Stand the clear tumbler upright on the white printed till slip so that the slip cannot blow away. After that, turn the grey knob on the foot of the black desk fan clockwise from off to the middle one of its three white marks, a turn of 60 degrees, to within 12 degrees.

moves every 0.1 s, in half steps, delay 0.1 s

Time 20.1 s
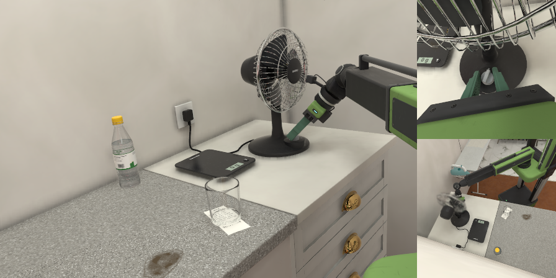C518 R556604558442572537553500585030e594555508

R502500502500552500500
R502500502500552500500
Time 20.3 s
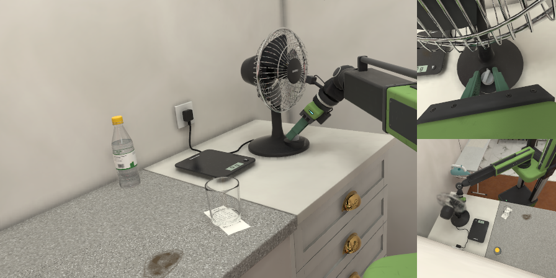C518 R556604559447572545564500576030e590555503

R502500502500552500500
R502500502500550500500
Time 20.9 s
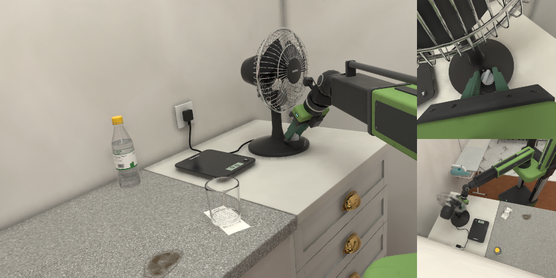C518 R557604559471572563591500542030e577555492

R502500498500522500500
R500500498500514500500
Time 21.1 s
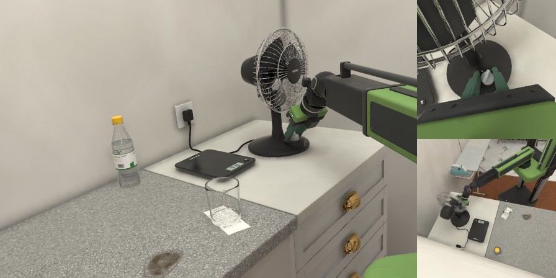C518 R557604560477572565594500534030e575555491

hold
hold
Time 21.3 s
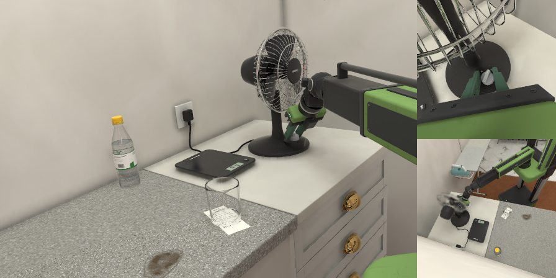C518 R557604560479572566595500530030e574555490

hold
hold
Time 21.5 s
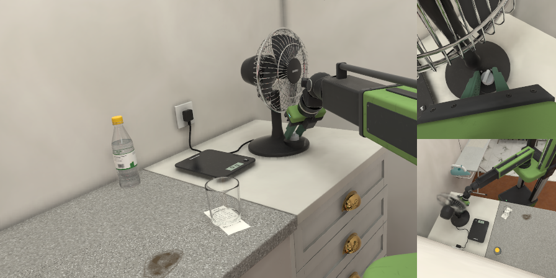C518 R557604560480572566596500529030e574555490

hold
R500500498500500500516
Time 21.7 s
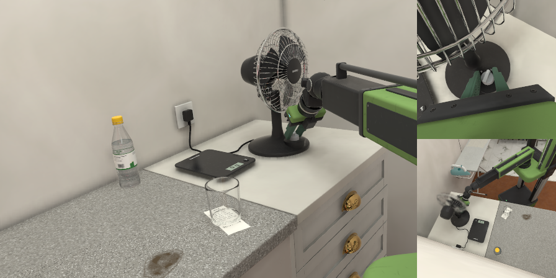C518 R557604560480572566596500529030e574555490

hold
hold
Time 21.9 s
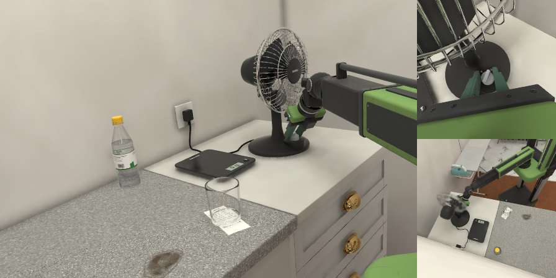C518 R557604560480572566596500529030e574555490

hold
hold
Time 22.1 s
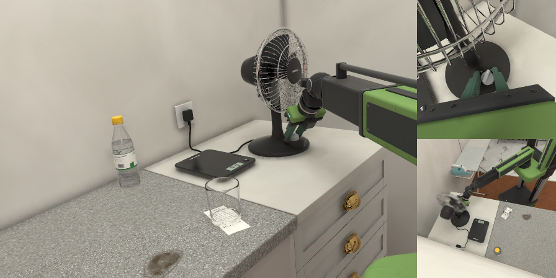C518 R557604560480572566596500529030e574555490

hold
R500500500
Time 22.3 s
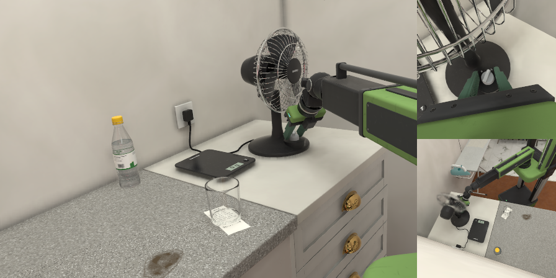C518 R557604559480572566596500529046e573555490

hold
R502500489
